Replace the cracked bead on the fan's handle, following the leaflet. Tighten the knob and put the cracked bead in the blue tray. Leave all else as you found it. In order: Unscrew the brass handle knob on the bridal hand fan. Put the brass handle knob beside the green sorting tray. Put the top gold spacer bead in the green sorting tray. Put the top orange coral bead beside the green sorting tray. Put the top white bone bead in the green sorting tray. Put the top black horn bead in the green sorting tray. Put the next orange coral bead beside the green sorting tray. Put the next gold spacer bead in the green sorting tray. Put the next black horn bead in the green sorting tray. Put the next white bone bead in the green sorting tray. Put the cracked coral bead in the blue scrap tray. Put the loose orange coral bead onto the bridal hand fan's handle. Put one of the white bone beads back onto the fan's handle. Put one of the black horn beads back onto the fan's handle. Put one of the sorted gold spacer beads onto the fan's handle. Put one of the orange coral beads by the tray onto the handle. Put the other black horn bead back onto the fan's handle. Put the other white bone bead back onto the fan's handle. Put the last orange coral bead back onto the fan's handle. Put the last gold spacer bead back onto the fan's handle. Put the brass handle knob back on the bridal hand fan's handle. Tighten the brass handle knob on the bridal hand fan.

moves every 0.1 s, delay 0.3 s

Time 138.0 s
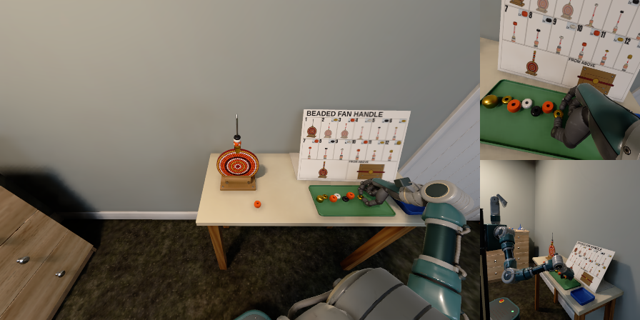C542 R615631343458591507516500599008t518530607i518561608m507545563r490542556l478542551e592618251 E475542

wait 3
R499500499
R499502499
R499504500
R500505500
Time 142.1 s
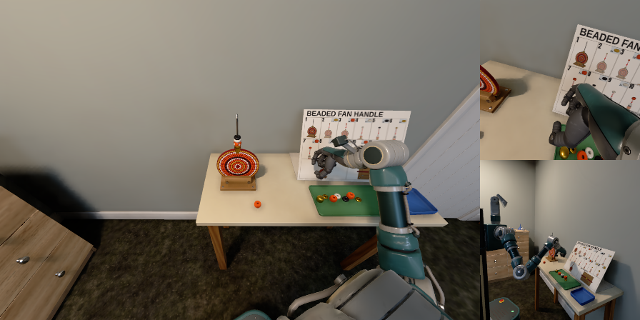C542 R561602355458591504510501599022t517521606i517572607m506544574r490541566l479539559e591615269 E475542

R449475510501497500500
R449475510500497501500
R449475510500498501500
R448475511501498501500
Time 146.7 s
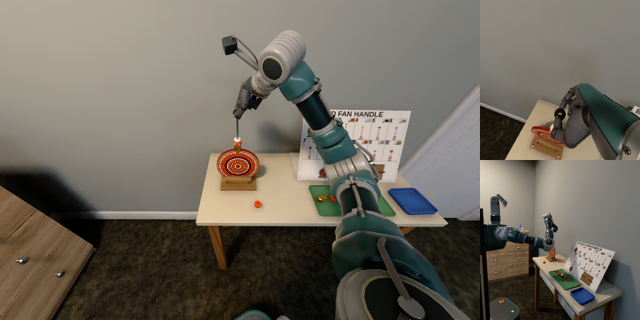C542 R498554368458591501503501600009t518529607i518563608m507544565r491541557l479541552e571570322 E475542

R549525490500501500500
R545528491499501500500
R537526492
R531522493500501500500e532503462
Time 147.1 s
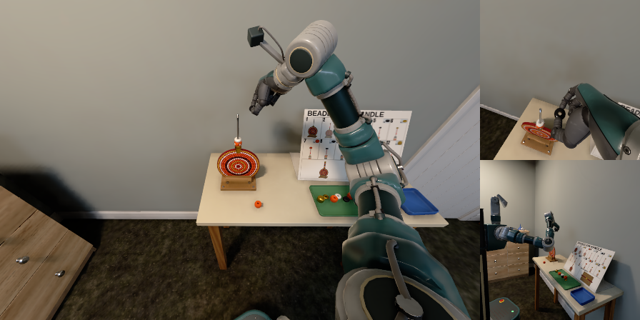C542 R515555365458591502504500600009t518529607i518563608m507545563r490542556l478542551e588573311 E475542

R527519493e515520473
R531523493500501499500e503539478
R539528493500502499500e497551476
R546532491
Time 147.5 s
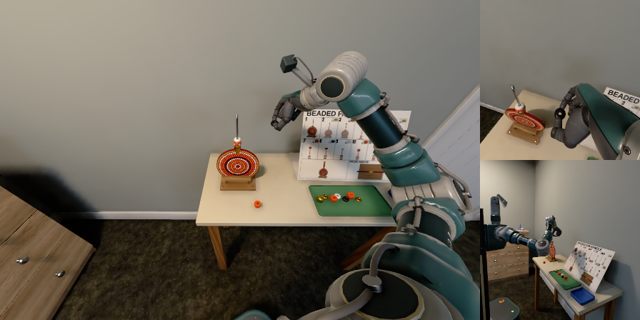C542 R529566362457590502506500600009t518529607i518563608m507545563r490543556l478542551e601575296 E475542

R549534490499502499500
R549534490499503499500
R548534490
R547534490500502499500
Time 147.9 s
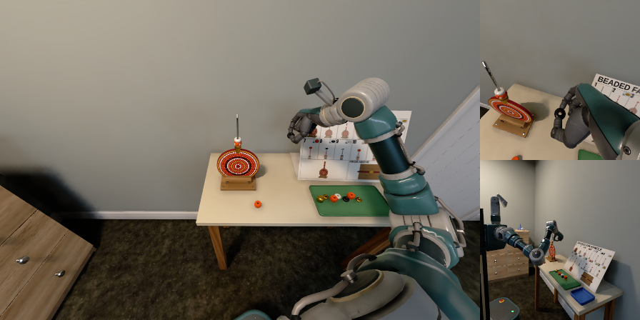C542 R545577359457590503507500600009t518529607i518563608m507545563r490543556l478542551e599595285 E475542

R547534490
R547534490499502499500
R547534490499502499500
R546534490
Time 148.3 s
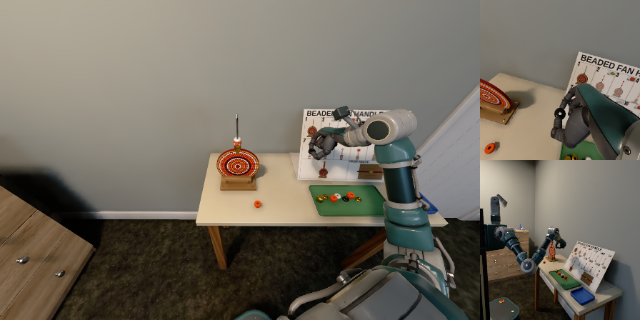C542 R565591356457590504510500600009t518529607i518563608m507545563r490543556l478542551e596609272 E475542

R546533490500502499500
R546533491
R546533490500502499500
R547533491
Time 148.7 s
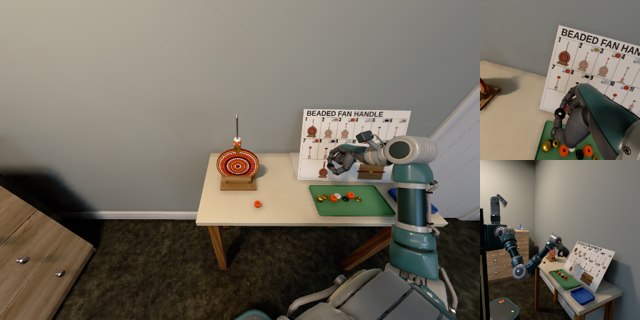C542 R584605352457590504512501599009t518529607i518563608m507545563r490543556l478542551e593615262 E475542

R547533490499502499500
R545532491
R541529491500502499500
R533523493
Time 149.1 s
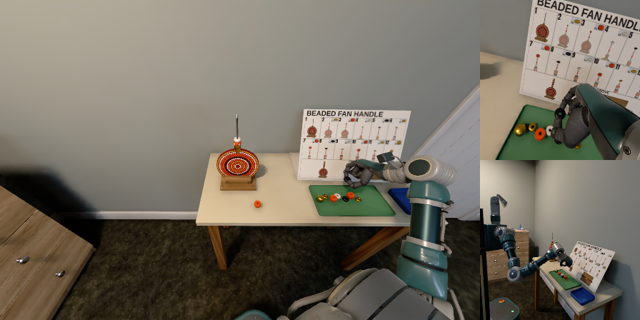C542 R603618349457590506514500599009t518530607i518563608m507545563r490543556l478542551e593616257 E475542

R522516495
R512508497
R504503499
hold
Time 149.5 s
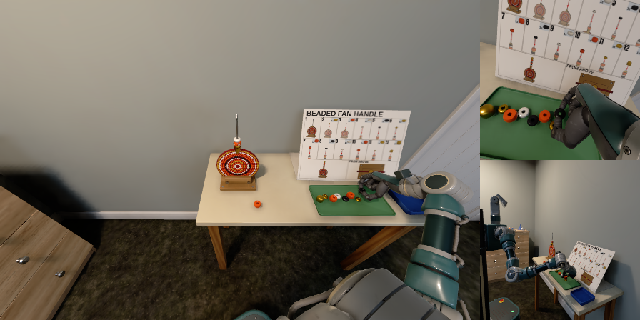C542 R618629346457590507516500599009t518530607i518563608m507545563r490543556l478542551e593616255 E475542

hold
hold
hold
hold
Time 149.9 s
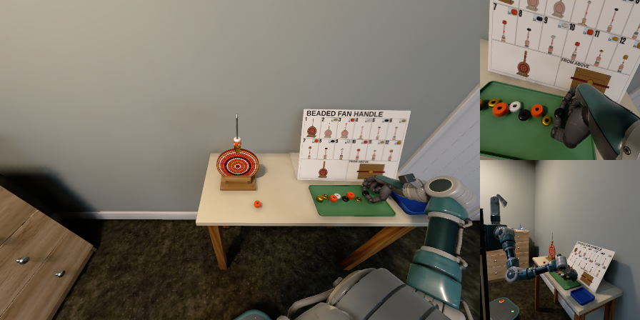C542 R620631346458591507516500599009t518530607i518563608m507545563r490543556l478542551e594616256 E475542

hold
R499499500
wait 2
R499501500
R499502500
R499504500
R499505500t500505496i501495499
R499505500
R499505500
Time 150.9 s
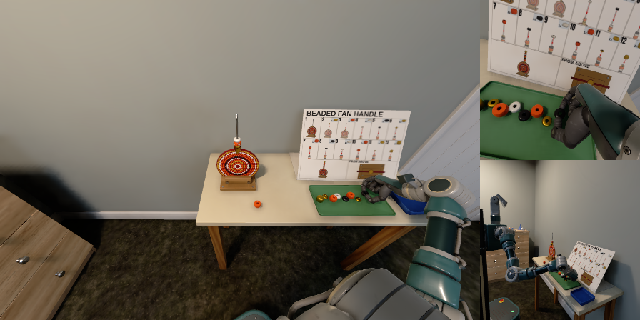C542 R620632346458591507516500599009t518530607i518563608m507545563r490543556l478542551e594616256 E475542

R499505500
R499505500
R499505499
R499505499
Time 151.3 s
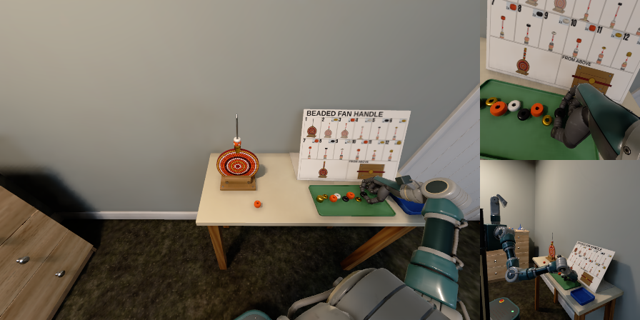C542 R620634347458590507516500599009t518530606i518563609m507545563r490543556l478542551e593616255 E475542

R499505499
R499499500
hold
hold
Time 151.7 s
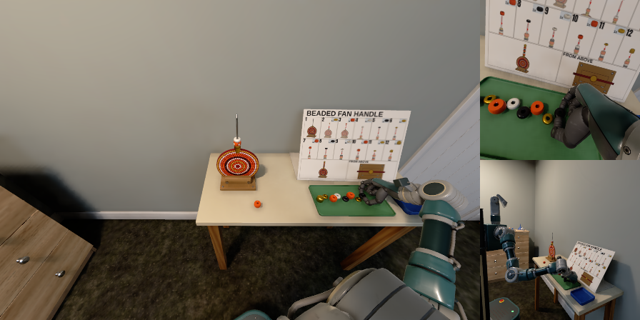C542 R620636347458591507516500599009t518530606i518564609m507545563r490543556l478542551e592617255 E475542

hold
R499499499t499503498
hold
Ri501494498
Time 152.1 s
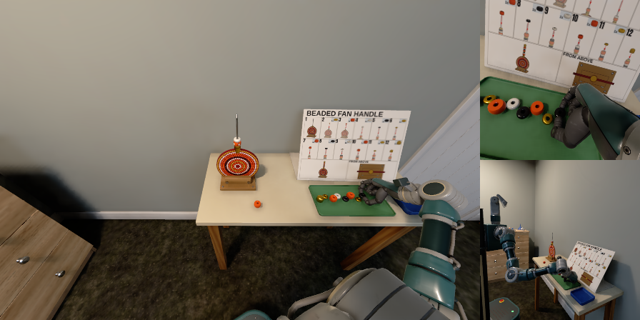C542 R620636347458591507516500599009t518530606i518564609m507545563r490543556l478542551e592617255 E475542

R499499500500501500500t500501499i500498499
Rt501500500i500501500
R499499499500501500500t501499500
R499499499t500498500i500502500
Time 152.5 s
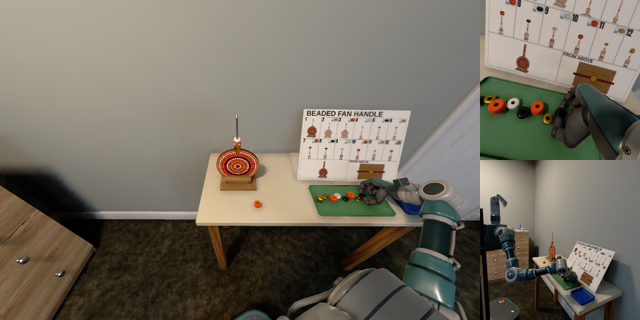C542 R620636347458591507516500599009t517530606i518564609m507545563r490543556l478542551e592617255 E475542

R499494499t500497500i500502500
R498487500t499494500i499506499m500500501r500500501l500500501
R489478502t499494500i499506499m500499505r500500503l500499504
R476472504500499500500m500498507r500499504l501497504
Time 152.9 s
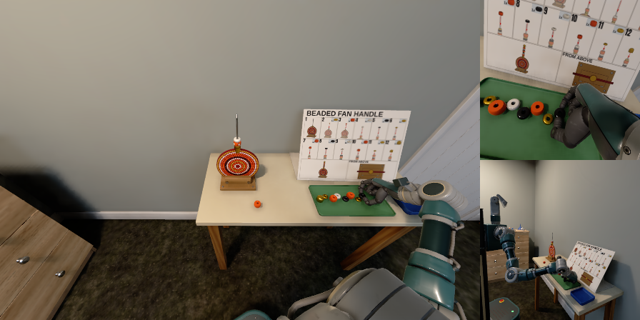C542 R620635347458590507517500598012t518529606i518566609m507545563r490543556l478542551e592617255 E475542

R462471507m500499507r500498507l500499504
R452474509500498500500m500500506r500499504l500500502
R447477510500498500500r500501503l500500502
R446477510500497501500m500500503r500500502
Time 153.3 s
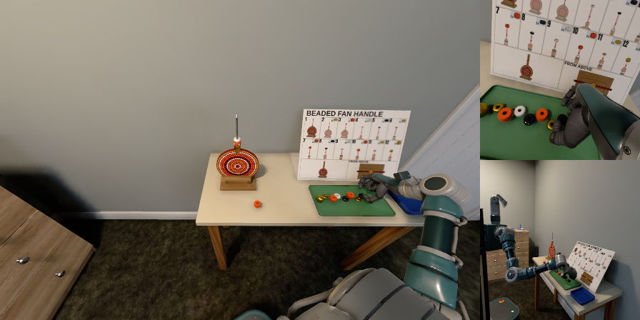C542 R614626348458591507517500599020t517522606i517572608m507543569r490542559l478540554e592617256 E475542

R447477509r500499503l501500502
R447476510501498501500
R447476509501498501500l500500502
R447476509500497501500
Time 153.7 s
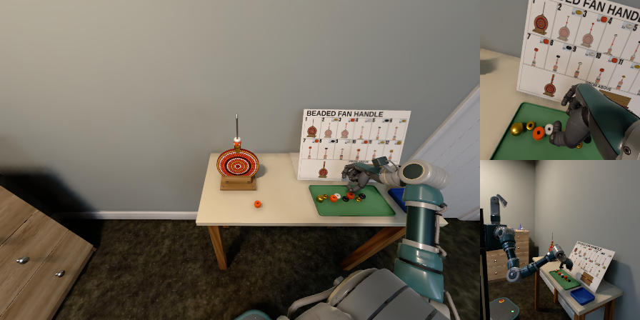C542 R593617352458591505514501599021t517522606i517572608m507543574r490541564l478539557e591618259 E475542

R447476509500497500500
R447477509500497500500l501500501
R447476509
R447476509501498501500
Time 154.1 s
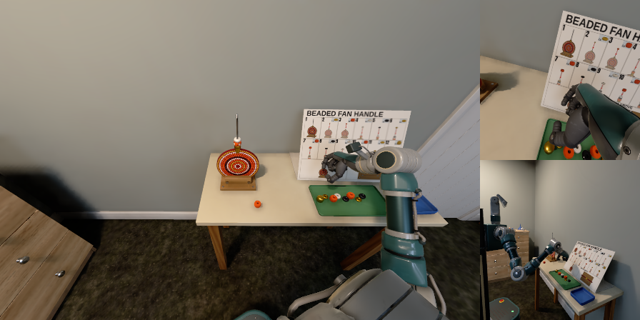C542 R572608355458591504511501599021t517522606i517572608m507543574r490540566l478540559e590617266 E475542

R447476509501498501500
R447477509500497501500
R447476509500497501500
R447476509
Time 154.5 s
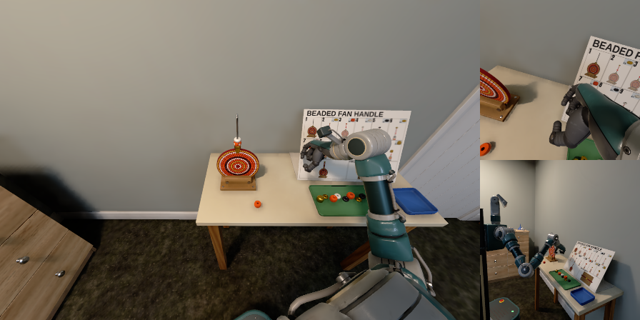C542 R551598359458591503508500600021t517522606i517572608m507543574r490540566l479540559e590611279 E475542

R447476508501498501500
R447477508501497501500
R448480507
R449484506500498501500
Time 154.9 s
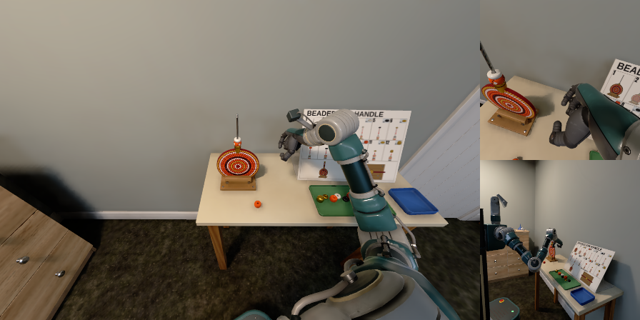C542 R530589363458591502506501600021t517522606i517572608m507543574r490540566l479540559e587602294 E475542

R453491503
R457496501
R468500500
R478500500
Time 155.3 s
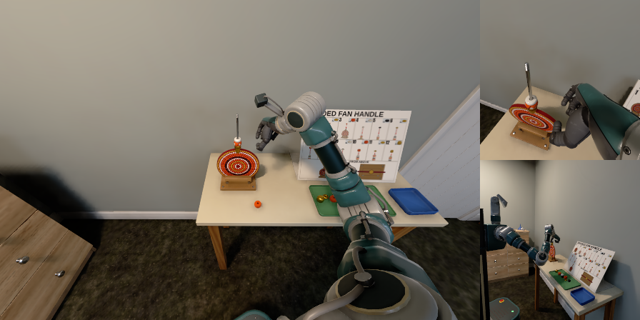C542 R509582366458591500502501600021t517522606i517572608m507543574r490540566l479540559e575598308 E475542

R489500499
hold
hold
hold
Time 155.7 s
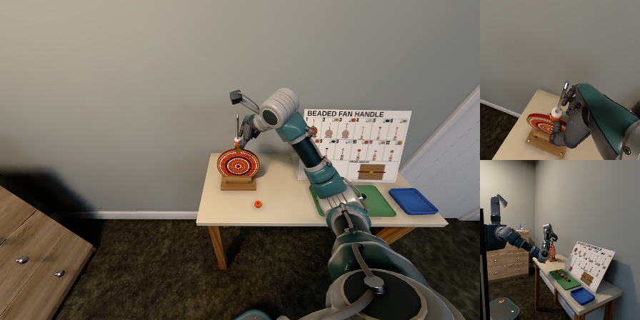C542 R498582367458591500502501600021t517522606i517572608m507543574r490540566l479540559e568598312 E475542

hold
hold
hold
R500500498
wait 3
R499499499t501505500i501495500
R499499499500501500500
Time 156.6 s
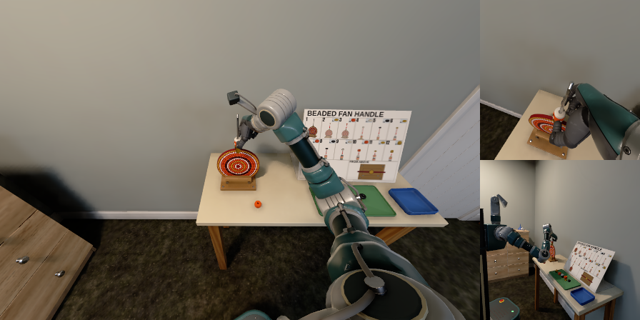C542 R498582366458591500502501600021t517522606i517572608m507543574r490540566l479540559e568598312 E475542

Ri500495500
R499499499t500502500i500495500
Ri500495500
Rt500501500i501495500
Rt500501500i500499499
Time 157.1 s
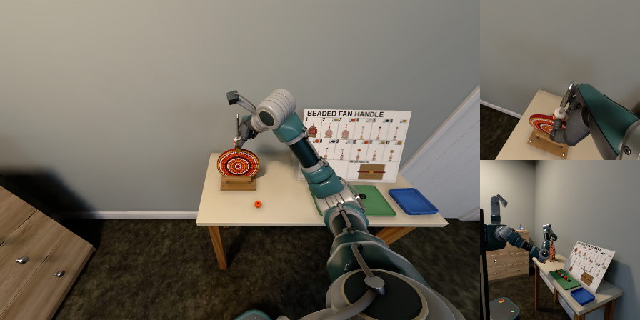C542 R497582367458591501503501600013t518527606i517566608m507543574r490540566l479540559e568598312 E475542

Ri501498498m500500499
Rt500503499i501496498m500500497r500500497l500500498
Rt500504498i501495498
R499493499t500505498i500494498m500500497r500500497l501500497
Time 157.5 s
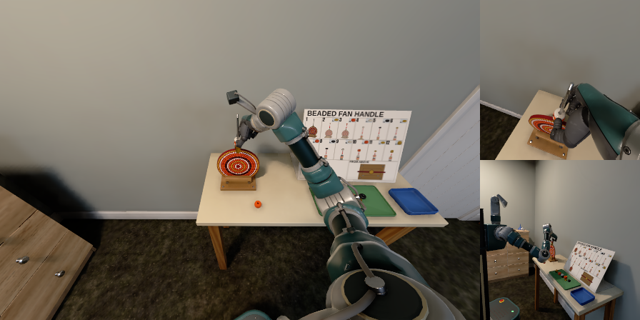C542 R497582367458591501503501600011t517528606i518564608m507543574r490540566l479540559e568598312 E475542

R499486499m500500497r500500497
R499477500i501494498m500500497r500500497l501500498
R499472500m500500497r500500497l500500498e503476512
R499468500m500500497r500500497l500500498e510466513
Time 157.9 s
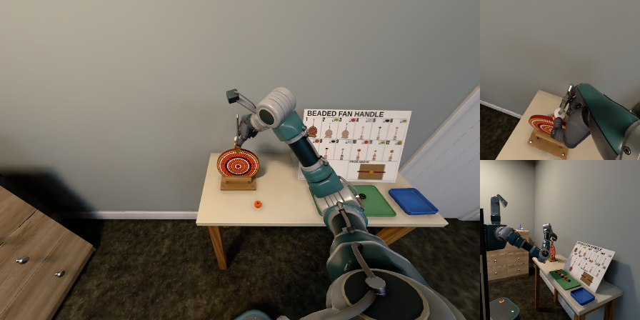C542 R497579367458591501503501600009t517529606i518563607m507543570r490540562l479540556e567597314 E475542

R499467501e509466512
R498467501m500500497r500501497l500501498e506468511
R498467501e507466509
R498467502e505467508
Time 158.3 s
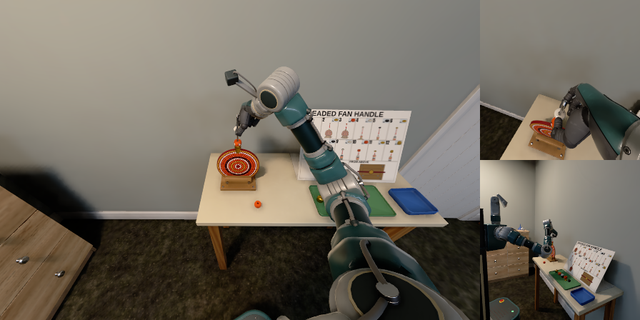C542 R497568367458591501503501600009t517529607i518562608m507543567r490540559l479540554e568585319 E475542

R501467502t502505496i501495498m500501498r499501499l500501498e496477508
R512474499e500488503
R525483495
R540498491t500504497m500501499r500502499
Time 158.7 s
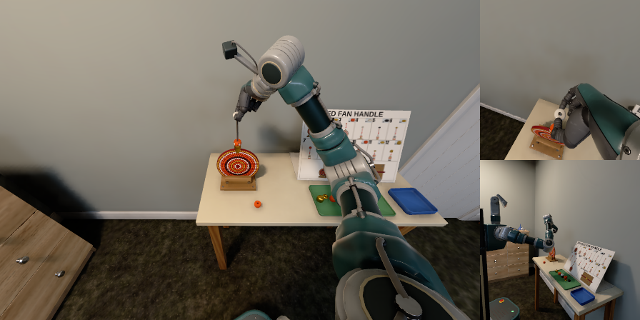C542 R497555368458591501504501600009t517529607i518562608m507544564r490541557l479541552e569573323 E475542

R548511489501499500500
R549523489500497500500
R546528490500496500500
R543529490500497499500e543513456
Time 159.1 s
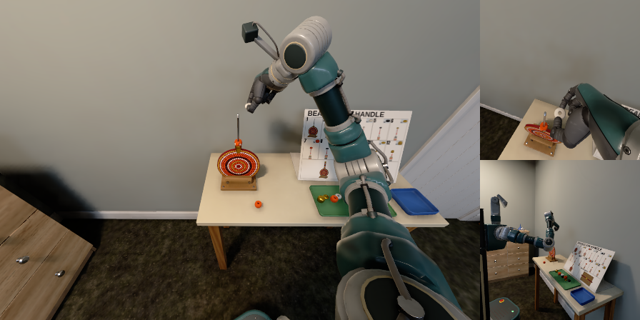C542 R511553365457590501503500600010t518530607i518563608m507545562r490543556l478542551e580574317 E475542

R540527490500497499500e530519460
R540527491500497499500e517530465
R544529491499497499500e507539468
R546531490499497499500
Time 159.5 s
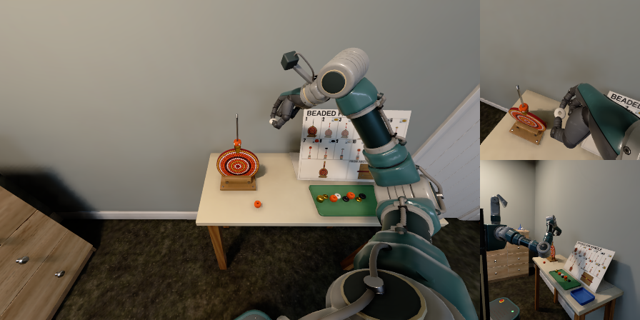C542 R529565361457590499498500600010t518530607i518563608m507545562r490543556l478542551e597580300 E475542

R547532490
R547532490500498499500
R547532490499497499500
R546531490499497499500
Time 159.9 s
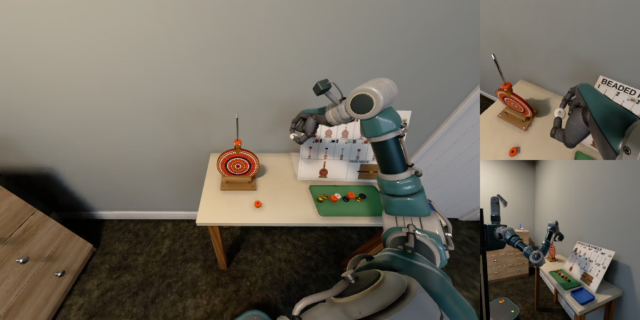C542 R547577358457590497494500600010t518530607i518563608m507545562r490543556l478542551e597596288 E475542

R546532489499497499500
R546532489500497499500
R545531490500497499500
R545531490499497499500
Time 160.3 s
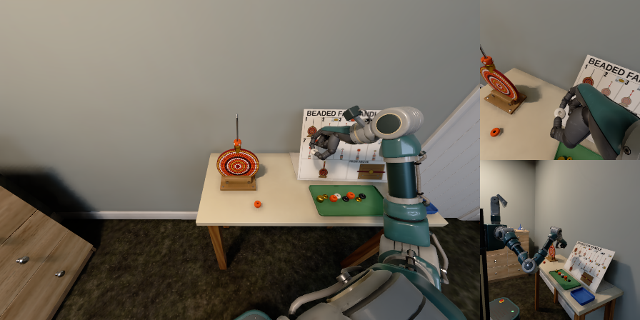C542 R566590354458590495489500599010t518530607i518563608m507545562r490543556l478542551e595607277 E475542

R545531490499497499500
R546531489500497499500
R545530489500496499500
R545530490
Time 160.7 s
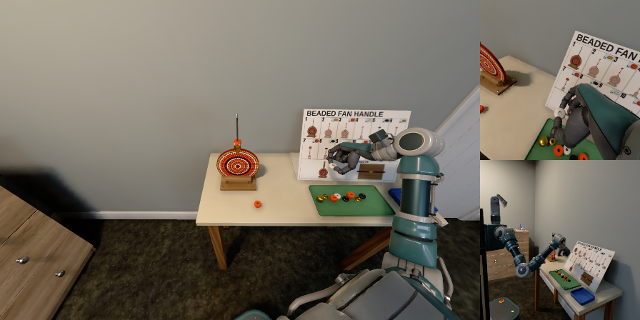C542 R585602351458590493485501599010t518530607i518563608m507545562r490543556l478542551e594612269 E475542

R545530490499497500500
R546531490500497499500
R545530490500496499500
R542528490500497499500
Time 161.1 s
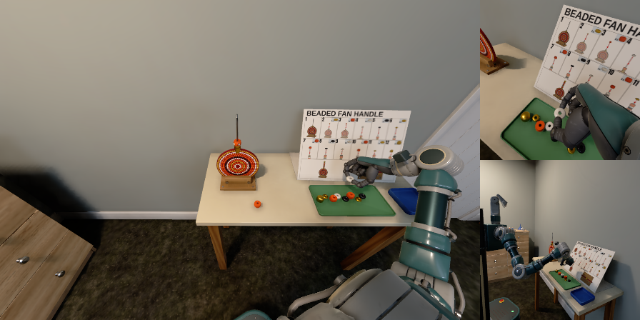C542 R603615347458590491481500598010t518530607i518563608m507545562r490543556l478542551e596611265 E475542

R538525491500497499500
R529520493
R519513496500499499500
R510506497
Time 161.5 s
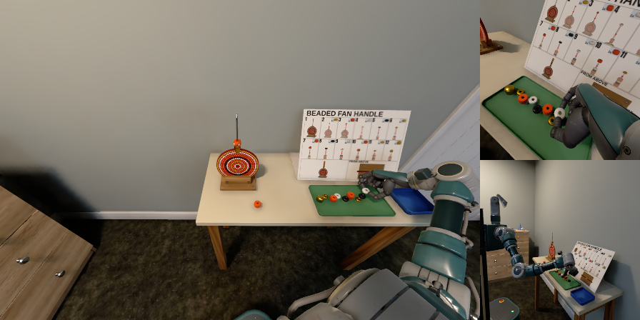C542 R620627343458590490476500597010t518530607i518563608m507545562r490543556l478542551e599607265 E475542

hold
hold
hold
hold
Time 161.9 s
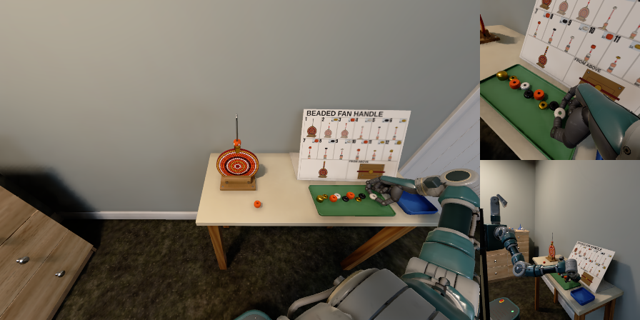C542 R626631342458590489475500597010t518530607i518563608m507545562r490543556l478542551e601605266 E475542

hold
hold
R499500500
hold
R499499500
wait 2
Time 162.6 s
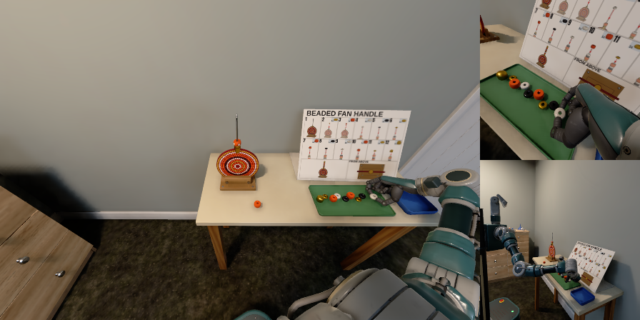C542 R626631342459590489475500597010t518530607i518563608m507545562r490543556l478542551e601605266 E475542

R499500500
R499502500t499505497i501495499
R499504500
R499505500
R499505500
R499505499
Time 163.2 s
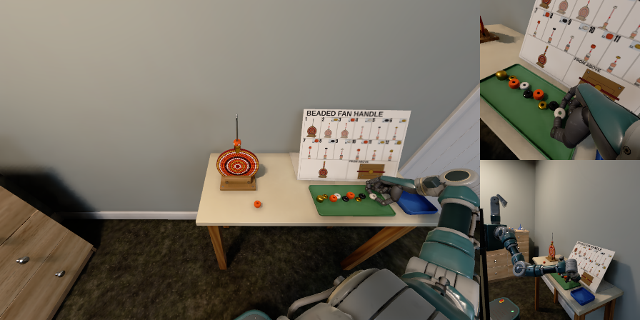C542 R626631343459590489475500597010t518530607i518563608m507545562r490543556l478542551e601605266 E475542

R499505499
R499505499
R499505499
R499505499
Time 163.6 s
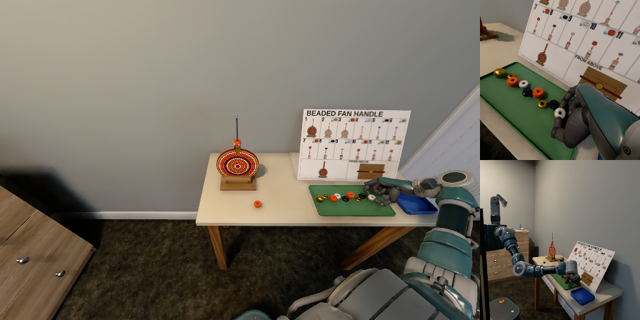C542 R626634343459590489475500597010t517530606i518563609m507545562r490543556l478542551e600606266 E475542

R499504499
R499499499
hold
hold
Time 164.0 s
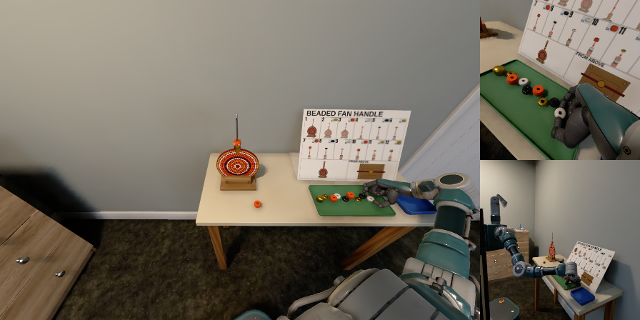C542 R626636343459590490475500597009t517530606i518564609m507545562r490543556l478542551e600606266 E475542

hold
hold
hold
R499499500t500502498i500496498
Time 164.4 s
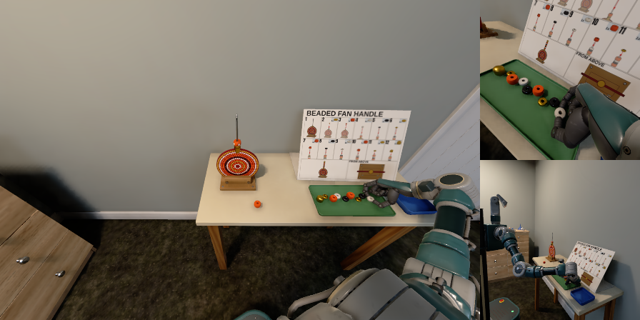C542 R626635343459590489475500597009t517530606i518564609m507545562r490543556l478542551e600606266 E475542

R499499500500501500500t500501500i500499500
Rt500499500i500501500
R499498499t500498500i500501500
R499492499t500497500i500502500
R496485500t500497500i500503500
